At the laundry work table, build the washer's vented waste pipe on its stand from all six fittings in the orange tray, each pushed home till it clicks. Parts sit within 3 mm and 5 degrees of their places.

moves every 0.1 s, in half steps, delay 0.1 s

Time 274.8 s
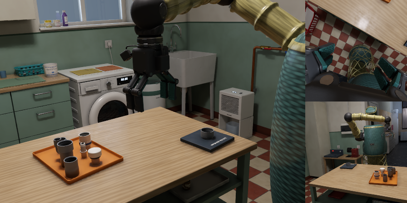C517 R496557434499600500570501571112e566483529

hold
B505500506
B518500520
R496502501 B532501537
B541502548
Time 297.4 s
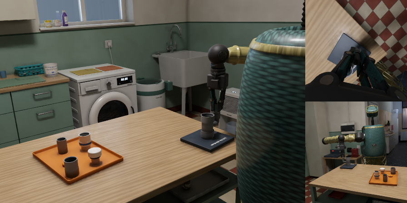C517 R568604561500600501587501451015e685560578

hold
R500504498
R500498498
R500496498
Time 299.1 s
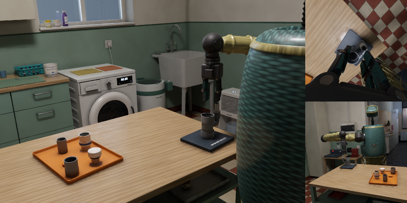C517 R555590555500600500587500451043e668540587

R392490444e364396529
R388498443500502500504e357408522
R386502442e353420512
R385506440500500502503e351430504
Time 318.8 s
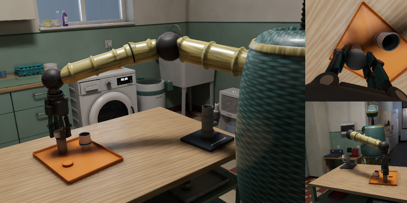C517 R399617536499600499587500450049e516534551

hold
R500500500
hold
hold
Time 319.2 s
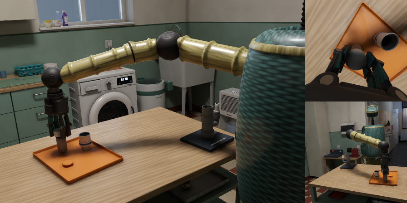C517 R399617536499600499587500450049e516534551

R500498498
R500496498
hold
hold
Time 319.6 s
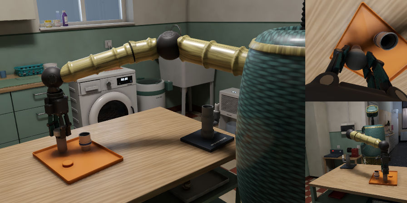C517 R399616535499600499587500450049e516533551

hold
R500486500
R502468500
R510446500
R522434503
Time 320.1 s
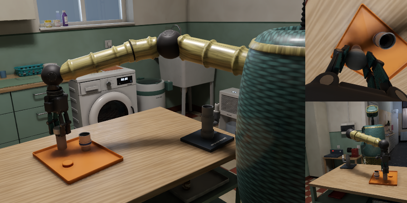C517 R400612536499600500587500450049e517530552

R545424509
R569426514500500498500
R584442518
R582466517
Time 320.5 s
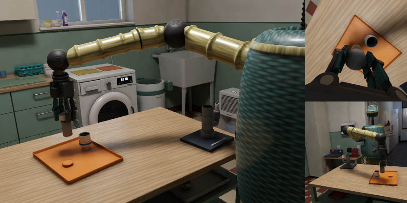C517 R411596538499600500587501450049e530519561

R560494514
R535514508
R516514502
R504506499
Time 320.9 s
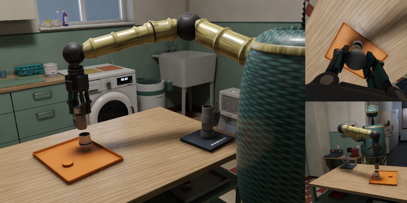C517 R422596540499600500587500450049e538517567

hold
hold
hold
hold
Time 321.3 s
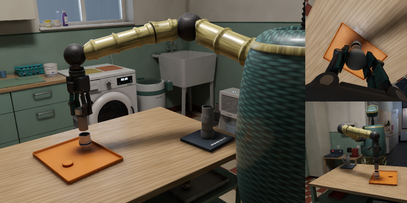C517 R422596540500600500587500450049e538517567

hold
R500500500
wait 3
R502508500
R501516502500500502500
R501520502
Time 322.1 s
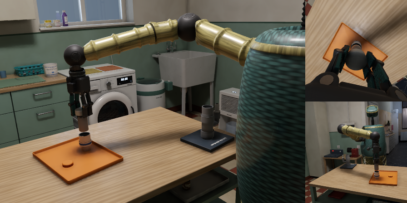C517 R423598540499600500587501450049e538518567

R500520500
R500520498
R500522498
R500524500
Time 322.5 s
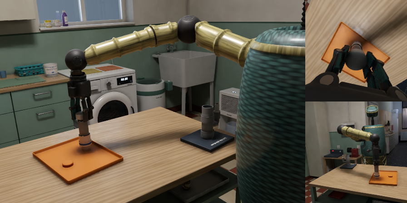C517 R423602541499600500587501450049e537520568

R500526500
R500524498
R500522498
R500520500
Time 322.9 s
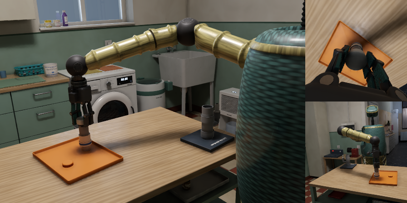C517 R423607541499600500587501450049e537522568

R500528500
R500536500
R500540500
R500528500
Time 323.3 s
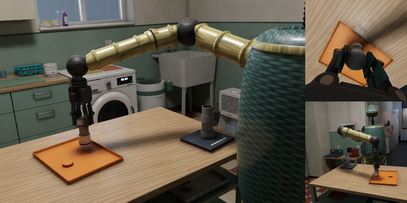C517 R423607541499600500587501450049e536523568

R500512500
R500496500
R500484500
R500480498
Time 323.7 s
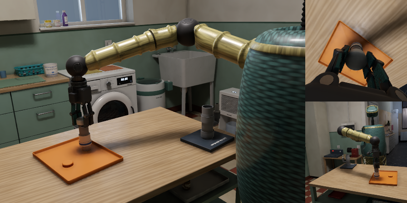C517 R423606541499600500587501450049e537522568

hold
hold
hold
hold
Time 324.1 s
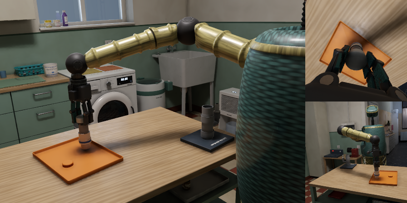C517 R423605541499600500587501450049e537521568

hold
R506482499
R514464501
R536444504
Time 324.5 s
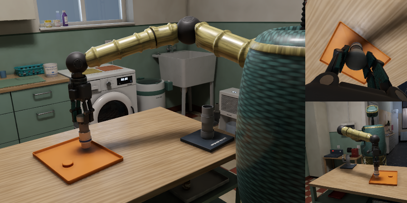C517 R424601541499600500587501450049e539519569

R561434504
R585430508
R602432510
R614438513
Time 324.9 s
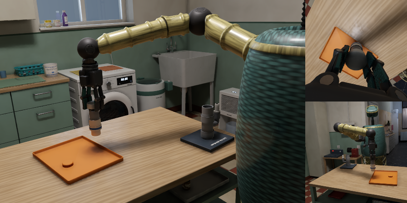C517 R441587542498600500587502450049e555510576

R619442512
R621448510499500496500
R621452510
R623456511
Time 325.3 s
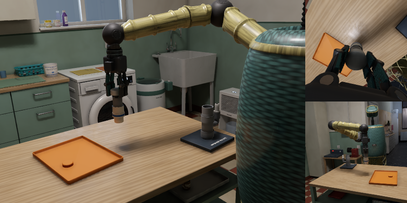C517 R467575544498600500587501450049e580503583

R624458513
R624462513
R625464511
R625466511
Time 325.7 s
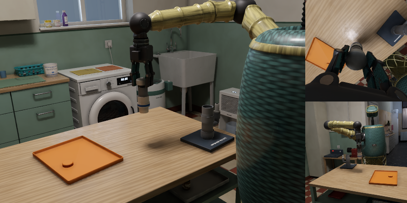C517 R493567546498600500587501450049e606503588

R627468512
R629472512
R629474512499500496500
R627478512e619554501
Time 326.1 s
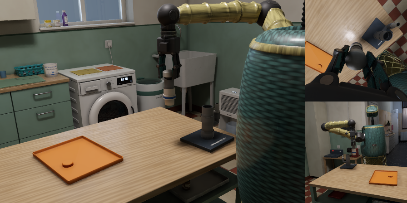C517 R521561548499600500587501450049e634510589

R627482510e616566497
R625492511
R615500511
R583512507
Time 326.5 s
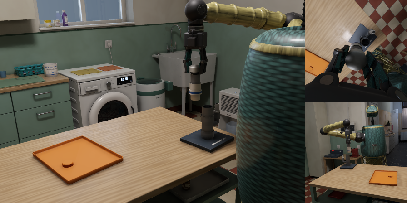C517 R548559551499600500587501450049e659525588

R549522503
R522518501
hold
hold
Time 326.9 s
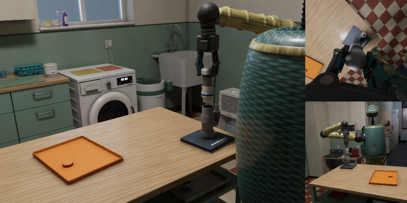C517 R554562551500600499587500450049e665532586

R499498498
R499500498
R500508498501498502500
R503516497
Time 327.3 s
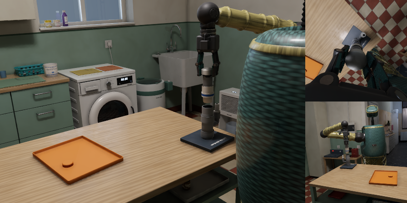C517 R554563551500600500587500451049e666532586

R503518497
R500518498
R498518500
R498520500
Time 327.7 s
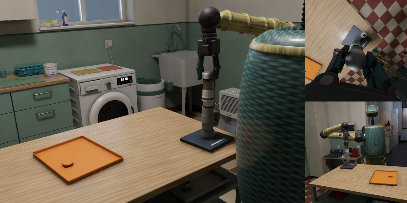C517 R555567551499600500587501451049e667534586

R500524498
R500526498
R500518500
R498508500500500502525
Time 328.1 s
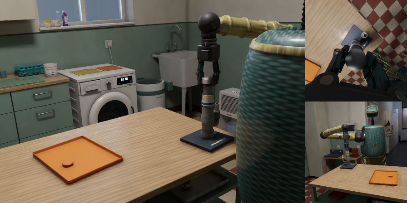C517 R555572551499600500587501451049e667536586

hold
hold
hold
R500500498
